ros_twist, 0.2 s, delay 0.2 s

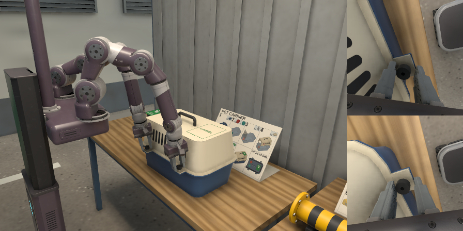R 362 -361 168, 18 4 -98, -97 16 -17, 33. L 353 -104 168, 20 1 -98, -87 46 -17, 33. Base. Camera -287 -1182 780, 57 75 -33, 80 -61 0

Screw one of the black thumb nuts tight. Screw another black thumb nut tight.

right_twist: {linear: {x: 0.000, y: -0.001, z: -0.001}, angular: {x: -0.24, y: -0.03, z: 1.07}}
right_gripper: {position: 0.018}
left_twist: {linear: {x: -0.001, y: 0.002, z: 0.003}, angular: {x: -0.24, y: -0.02, z: 1.15}}
left_gripper: {position: 0.018}
cmd_vel: {linear: {x: 0.000, y: 0.000}, angular: {z: 0.00}}
